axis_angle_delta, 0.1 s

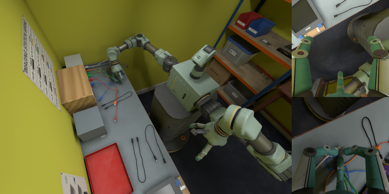R 371 -408 818, -3 54 -84, 84 46 27, 17, tips 0 -15 131, 15 9 133, -15 9 133. L 270 334 1126, 0 0 -100, 0 -100 0, 142, tips 0 82 147, 71 -41 147, -71 -41 147. Base. Camera 630 328 1714, -34 -45 -82, -86 49 9

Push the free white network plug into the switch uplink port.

right position: -0.6 -0.1 -0.2; rotation: 0.83 0.39 -0.40 0.1; gripper: 1.9; thumb: 0.0 -0.3 0.3; index: 0.0 0.0 0.0; middle: 0.0 0.0 0.0
left position: 0.0 0.0 0.0
base: 0.0 0.0 0.0
